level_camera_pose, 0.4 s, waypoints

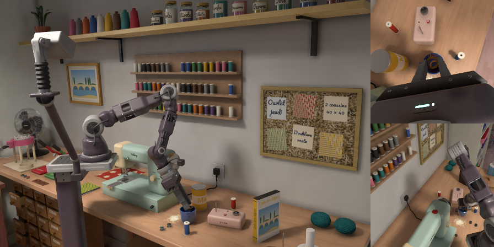R -14 599 1287, 48 88 -7, -14 0 -99, 32. Camera 681, -1 20 98, 100 4 0
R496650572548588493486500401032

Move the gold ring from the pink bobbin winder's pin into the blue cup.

R496650572548588493486500401050
